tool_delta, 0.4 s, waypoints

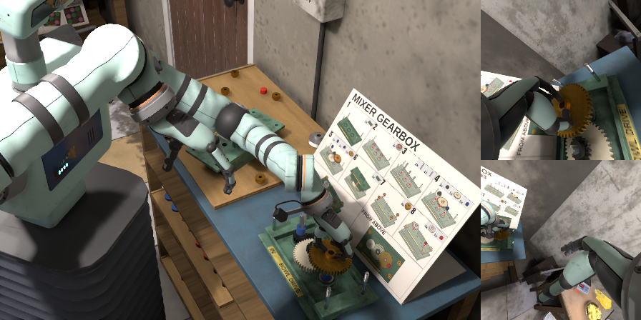R -63 537 589, 0 100 0, 93 0 -37, 81, tips 13 -10 103, 18 89 104, 3 90 105. L 191 912 748, 0 100 1, -85 -1 53, 9, tips 15 -24 91, 15 -53 93, 5 -38 53. Base. Camera 1848, 0 65 76, 100 0 0

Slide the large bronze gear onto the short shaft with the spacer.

R500499500500500500500 L501501510500500500491t502481490i504518488m500500501 B500500500
